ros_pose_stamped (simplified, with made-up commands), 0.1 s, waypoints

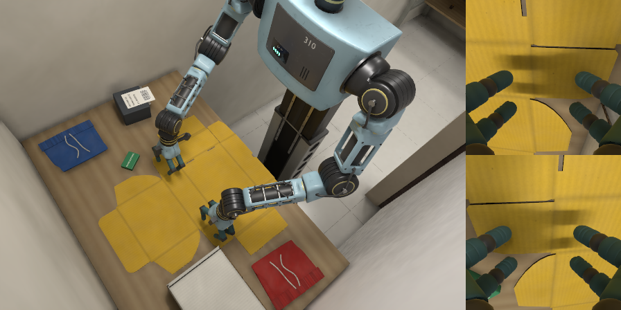R 420 -161 34, 15 13 -98, -2 99 12, 58, tips 19 -38 121, 19 36 121, -19 36 121, -19 -36 121. L 420 124 34, 15 -12 -98, 2 99 -12, 58, tips 19 37 120, 19 -37 121, -19 -37 121, -19 36 121. Base. Camera 693 360 1129, -39 -33 -86, -78 62 12
right_pose: {position: {x: 0.4200, y: -0.1605, z: 0.0344}, orientation: {x: -0.005, y: 0.995, z: 0.063, w: 0.074}}
right_gripper: {position: 0.0576}
right_thumb: {thumb_x: 0.0189, thumb_y: -0.0375, thumb_z: 0.1211}
right_index: {index_x: 0.0186, index_y: 0.0363, index_z: 0.1212}
right_middle: {middle_x: -0.0186, middle_y: 0.0363, middle_z: 0.1212}
right_ring: {ring_x: -0.0186, ring_y: -0.0363, ring_z: 0.1212}
left_pose: {position: {x: 0.4199, y: 0.1236, z: 0.0344}, orientation: {x: 0.005, y: 0.995, z: -0.060, w: 0.074}}
left_gripper: {position: 0.0575}
left_thumb: {thumb_x: 0.0186, thumb_y: 0.0372, thumb_z: 0.1202}
left_index: {index_x: 0.0186, index_y: -0.0365, index_z: 0.1212}
left_middle: {middle_x: -0.0186, middle_y: -0.0365, middle_z: 0.1212}
left_ring: {ring_x: -0.0186, ring_y: 0.0360, ring_z: 0.1205}
base: {forward: 0.0000, left: 0.0000, turn_left: 0.000}

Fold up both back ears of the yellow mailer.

right_pose: {position: {x: 0.4122, y: -0.1816, z: 0.0283}, orientation: {x: -0.005, y: 0.996, z: 0.074, w: 0.053}}
right_gripper: {position: 0.0441}
right_thumb: {thumb_x: 0.0189, thumb_y: -0.0294, thumb_z: 0.1132}
right_index: {index_x: 0.0186, index_y: 0.0294, index_z: 0.1133}
right_middle: {middle_x: -0.0186, middle_y: 0.0294, middle_z: 0.1133}
right_ring: {ring_x: -0.0186, ring_y: -0.0294, ring_z: 0.1133}
left_pose: {position: {x: 0.4110, y: 0.1451, z: 0.0284}, orientation: {x: 0.001, y: 0.995, z: -0.090, w: 0.038}}
left_gripper: {position: 0.0435}
left_thumb: {thumb_x: 0.0186, thumb_y: 0.0288, thumb_z: 0.1128}
left_index: {index_x: 0.0186, index_y: -0.0296, index_z: 0.1135}
left_middle: {middle_x: -0.0186, middle_y: -0.0296, middle_z: 0.1135}
left_ring: {ring_x: -0.0186, ring_y: 0.0291, ring_z: 0.1129}
base: {forward: -0.0003, left: 0.0000, turn_left: 0.000}
